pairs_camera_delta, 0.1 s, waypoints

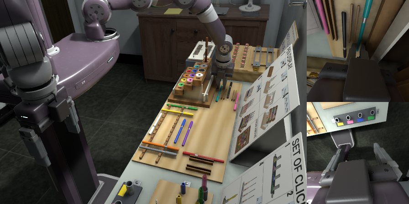R -205 89 547, 7 82 56, -35 55 -76, 94. L 325 -79 1200, 13 72 68, -92 -16 35, 16. Base. Camera 1459, -8 -82 -56

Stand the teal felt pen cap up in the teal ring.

R: position x=+0 y=+0 z=+0 | L: position x=+0 y=+3 z=+2 rotation rx=+0.0 ry=+0.0 rz=-0.1 | base forward=+0 left=+0 turn_left=+0.0
